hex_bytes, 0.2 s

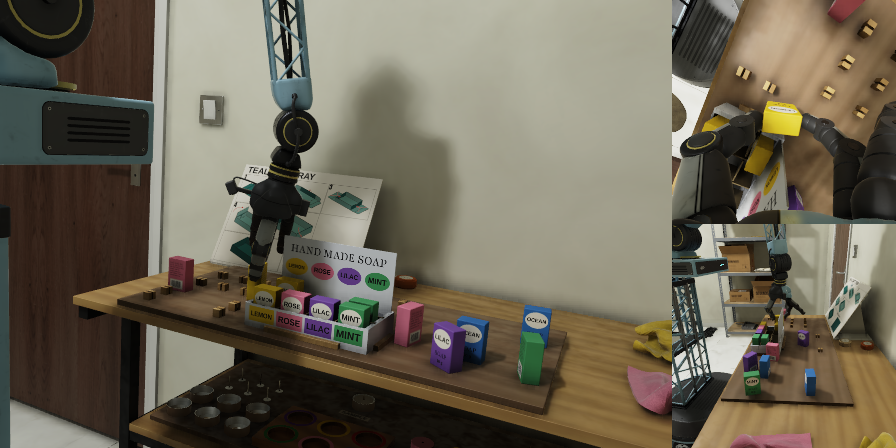R -134 272 1148, -20 98 4, 1 -4 100, 44, tips 0 -38 175, 30 122 159, 0 30 179, -30 125 157. Base. Camera 1155, 1 15 99, 100 -8 0

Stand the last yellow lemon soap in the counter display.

82C7F66C487C817582CE8800800800800800800800800800800800800800800800
